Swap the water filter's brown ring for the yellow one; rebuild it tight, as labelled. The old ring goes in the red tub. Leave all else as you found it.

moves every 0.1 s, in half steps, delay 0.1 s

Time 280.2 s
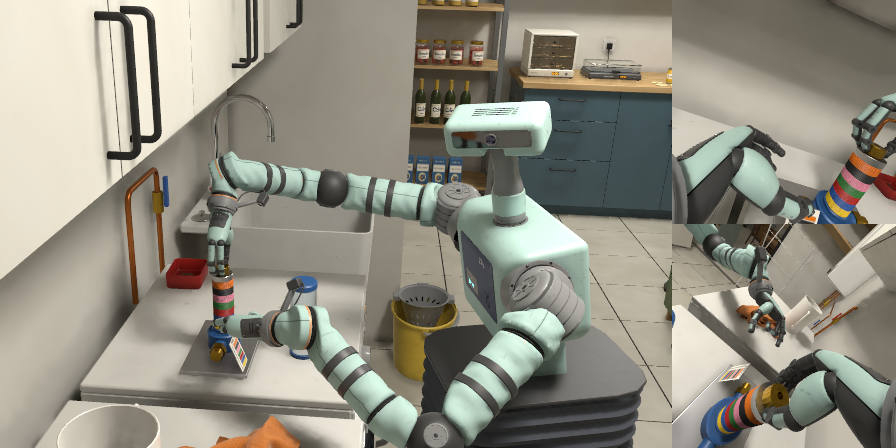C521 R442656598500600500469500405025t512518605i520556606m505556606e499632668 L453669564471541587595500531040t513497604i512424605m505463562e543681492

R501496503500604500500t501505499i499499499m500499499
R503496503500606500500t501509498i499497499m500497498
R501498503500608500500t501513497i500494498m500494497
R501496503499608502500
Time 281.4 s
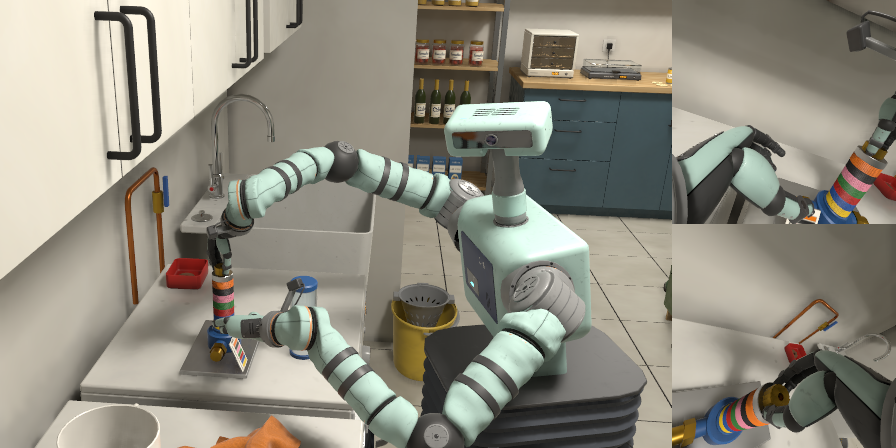C521 R442656598500600500450500586023t513520605i520555606m505556606e503609636 L453669563471540587595500531040t513497604i512424605m505463562e542682492

R503498503500472500500i500501500m500501500
R503498503500434500500t500498500i500502500m500502500
R504498502500418500500t500498500i500502500m500503500
R501498503498416499500t499495500i500506500m500507500
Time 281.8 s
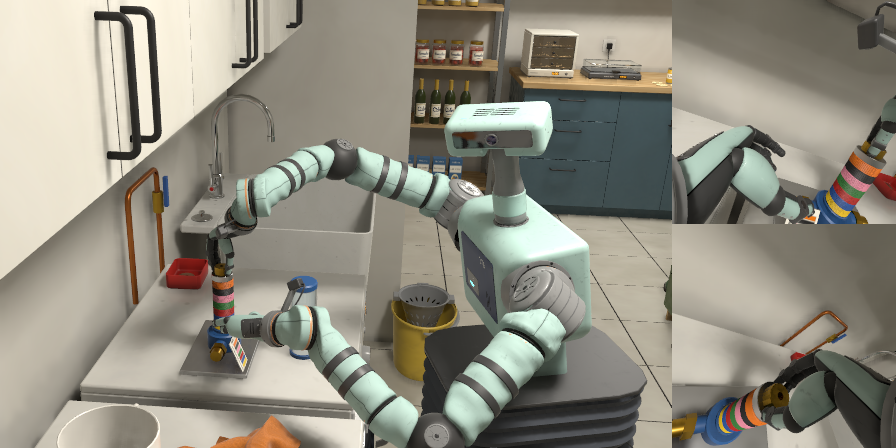C521 R442656598500600501421500561028t513518605i520558606m505558606e501610648 L453669564471540587595500531040t513497604i512424605m505463562e543681492

R499498502498418499500t499496500
R500496500500422500500t499499500
R502496501500452500500
Rt500501500m500500499
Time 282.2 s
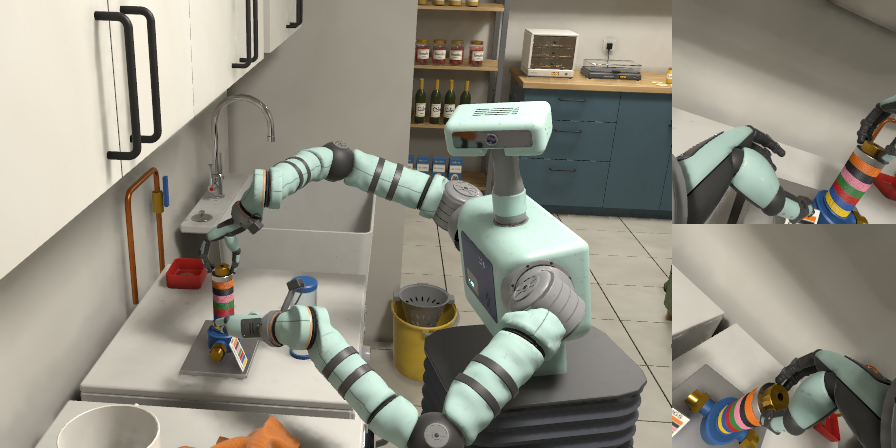C521 R441657598500600501401500515036t513515605i520563606m505564606e501615660 L453669564471541587595500531040t513497604i512424605m505463562e543681492

R503496499497498501500
hold
hold
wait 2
R502498501
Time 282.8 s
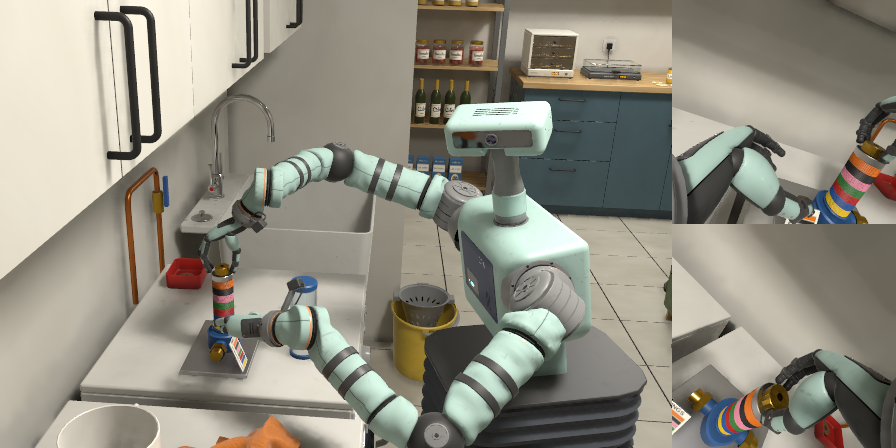C521 R441657598500600500401500512035t513515605i520563606m505564605e501616662 L453669564471541587595500531040t513497604i512424605m505463562e543681492

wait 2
R502496501501502498500t500503500i500496500m500498501
R502496501501504498500t500506500i500494500m500496501
R502498501500506500500i500494500m500495500
R502498501499506502500t500500499i500494500m500494500
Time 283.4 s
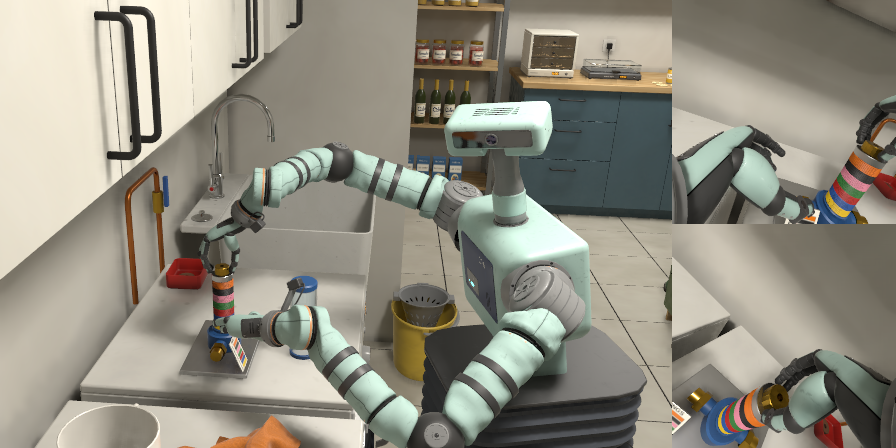C521 R441657598501600500401501514031t513517605i520560606m505562606e501616661 L453669564471540587595500531040t513497604i512424605m505463562e543681492

R502496501499506502500i500494500m500494500
R502496501500506500500i500493500m500495500
Ri500498499m500494499
R504498502500508500500m500494499e500494489
